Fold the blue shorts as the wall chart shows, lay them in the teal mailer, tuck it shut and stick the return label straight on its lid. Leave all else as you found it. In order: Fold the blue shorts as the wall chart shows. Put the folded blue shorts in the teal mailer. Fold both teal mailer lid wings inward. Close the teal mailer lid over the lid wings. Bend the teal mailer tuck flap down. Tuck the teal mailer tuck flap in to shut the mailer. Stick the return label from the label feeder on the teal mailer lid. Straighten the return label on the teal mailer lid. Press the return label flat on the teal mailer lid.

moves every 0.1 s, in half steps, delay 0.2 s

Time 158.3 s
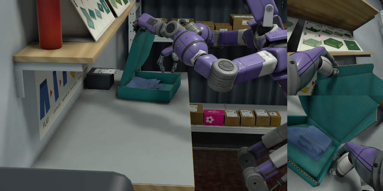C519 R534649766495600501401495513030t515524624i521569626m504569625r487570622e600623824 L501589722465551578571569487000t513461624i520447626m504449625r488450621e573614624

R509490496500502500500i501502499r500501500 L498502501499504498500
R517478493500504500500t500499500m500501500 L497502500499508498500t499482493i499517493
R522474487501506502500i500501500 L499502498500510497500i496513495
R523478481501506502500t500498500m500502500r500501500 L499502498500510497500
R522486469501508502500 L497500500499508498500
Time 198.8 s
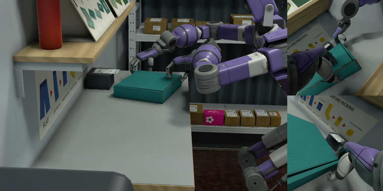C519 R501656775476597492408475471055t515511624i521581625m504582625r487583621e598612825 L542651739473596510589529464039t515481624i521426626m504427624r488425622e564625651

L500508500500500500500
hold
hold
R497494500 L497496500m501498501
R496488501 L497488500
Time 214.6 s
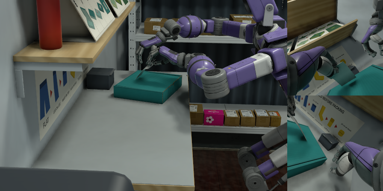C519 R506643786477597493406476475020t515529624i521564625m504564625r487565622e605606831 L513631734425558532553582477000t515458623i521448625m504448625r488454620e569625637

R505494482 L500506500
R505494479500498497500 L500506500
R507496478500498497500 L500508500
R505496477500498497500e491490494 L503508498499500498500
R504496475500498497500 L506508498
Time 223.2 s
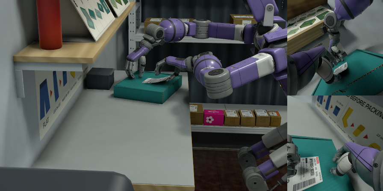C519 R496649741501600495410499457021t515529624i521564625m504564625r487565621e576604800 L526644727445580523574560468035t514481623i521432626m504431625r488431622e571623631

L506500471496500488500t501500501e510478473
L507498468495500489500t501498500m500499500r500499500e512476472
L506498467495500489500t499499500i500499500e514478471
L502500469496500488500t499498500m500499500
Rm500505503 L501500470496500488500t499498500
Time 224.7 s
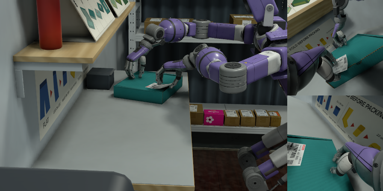C519 R496649741501600495410499457020t515529624i521564625m504564625r487565621e576605800 L529647705470594513587533463034t516477624i521429626m504428625r488429622e580613615

L495512493
R500514503 L498512497499500498500t499500500
L497510500t500500499e500496500
R500512503
hold
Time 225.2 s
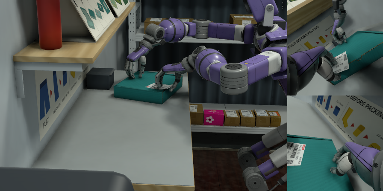C519 R496649741501600495410499457020t515529624i521564625m504564625r487565621e577605800 L528650704472595512587531462034t515477625i521429626m504428625r488429622e581613615

R500514503m499507503
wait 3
L498502501
L497502502
hold
hold
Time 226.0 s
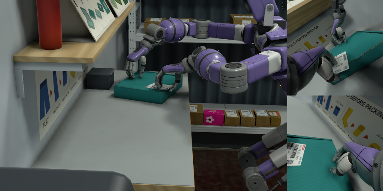C519 R496649741501600495410499457020t515529624i521564625m504564625r487565621e576604800 L528650704471595512587531462034t515477624i521429626m504428625r488429622e581613615

hold
L499504498
L499508498
L498510501
L498512501
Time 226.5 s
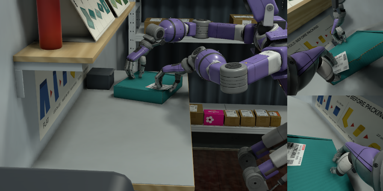C519 R496649741501600495410499457020t515529624i521564625m504564625r487565621e576604800 L528651704471595512587531462034t515477624i521429626m504428625r488429622e581613615

L498514501
L500514500
Rm500507503
L498514501
L498514501499500496500m500501501
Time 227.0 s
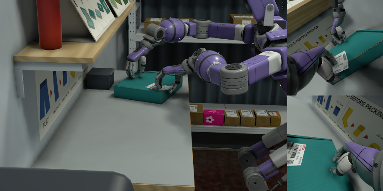C519 R496649741501600495410499457020t515529624i521564625m504565625r487565621e576604800 L528652704470595513587532463034t515477624i521429625m504428625r488429622e581614615

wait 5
L498506501499500498500
Rm500507503 L498508501499500496500m501501501
Rm500507504 L498506501
hold
L498504501501502502500
R500514503 L501504502503504505500i500501500m500501500
L501502502504504509500
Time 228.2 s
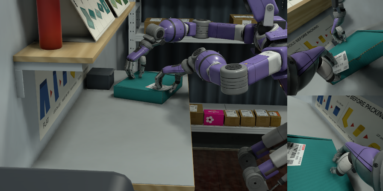C519 R496649741501600495410499457020t515529624i521564625m504564626r487565621e576604800 L528651704471595512587532463034t515477624i521429626m504429625r488429622e581614615

L501502502505504511500r500501500
R500514503m499508503 L503500500506506513500t500499500
L503498500506508515500t500498500i500501500m500501500r500501500
L503498500507508517500t500496500i500503500
L501500502508506514500t500499500i500502500m500502500r500502500
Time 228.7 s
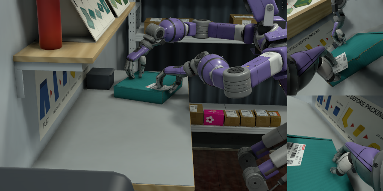C519 R496649741501600495410499457020t515529624i521564625m504564626r487565621e576604800 L528651704462591518581542460033t515477624i521430626m504429625r488429622e585617611

L501500502508506511500t500497500i500502500
L503498500508506511500t500492498i500505499m500503499r500502500
L502498499506506513500t500499500i500502500m500501500
L502500499506508513500t500495499i500504499m500503499r500502500
L502500499508506511500t500502501i500501500m499500500
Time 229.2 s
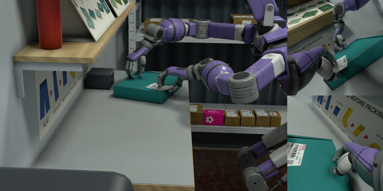C519 R496649741501600495410499457020t515529624i521564625m504564625r487565621e576604800 L529650705452583527573555459022t515470623i521435625m504432625r488432622e590621608

L503500500508506511500t500495499i500504499m500502500r500502500
L503500500505506511500t500502501i500499501m500499501
L502500499505504511500t500495499i500502500m500502500r500502500
L502500499506504508500t500502501i500499501m500502500
L502502499505504507500t500497499i500502499
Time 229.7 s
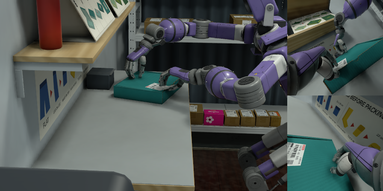C519 R496649741501600495410499457020t515529624i521564625m504564625r487565621e576604800 L530649705445576535564565459019t515469624i521437625m504434625r488434622e594624606

L502502499503504505500t500502501i500499500
L500502500
Rm499508502
Lt500501500
Lt500498500i500502500m500502500r500503500
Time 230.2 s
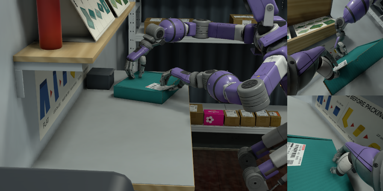C519 R496649741501600495410499457020t515529624i521564625m504564625r487565621e576604800 L530649705442572539559569459018t515470624i521437625m504436625r488435622e596626605

Rm500508503 L500498500501500502500t500496499i500501500m500501500
Rt500501500i500501500m500506502 L500496500502500503500t501492498i500504499m500502499r500505500
Rt501505499i500498500m500501501 L502496499502500503500t500497500i500503500m500504500
Rt501510498i500496499m500499500 L502498499502500503500t500499500i500501500m500501500r500504500
Rt501513497i500494499m500497500 L500496500502500503500t499503501e500496500
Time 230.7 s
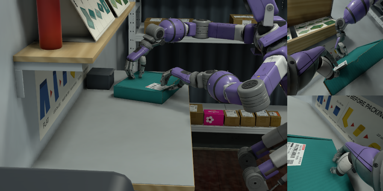C519 R496649741501600495410499457020t515530624i521565625m504565624r487565621e576605800 L530649705441571540558571460011t516464623i521440625m504438625r488440622e597626604

Rt499495501i500502501m500500501 L500496500502500503500t500498500i500504500m500504500r500505500
Rt499491502m500501502 L502494499502500503500t500497501i500503501r500506500
L502496499502500503500i500504500r500506500
R502512503t500495501 L499496498t500496500i500505500m500505500
Ri500502500m500502502 Lt500495500i500506500
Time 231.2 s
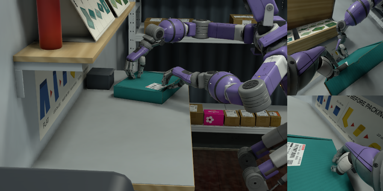C519 R496649741501600495410499457016t515532624i521563625m504564624r487565621e576604800 L531647704439568541556573462006t515463624i521443626m504443625r488447622e598626604

R500514503 Li500505500m500505500
Rt500497500m499502502 Lt500496499i500502499m500500499r500502499
R502514503 Lt500490496i499504497m500501499r500503499
Ri500499500 Lt501484493i499507496m500502498r500504498
Rm500503503 Lt501484493i499509496m500503498
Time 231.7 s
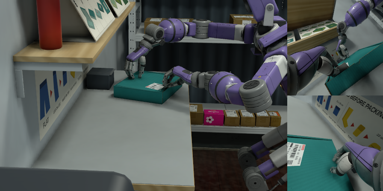C519 R496649741501600495410499457020t515529624i521565625m504563624r487565621e576604799 L531647704439567542555574462000t516460625i521448626m504447625r488449622e598626604

Rt500501500 Li499510496m500504498
Rm500503503
Li500510496
R501514504m500504502
L498498501501500502500
L497494502
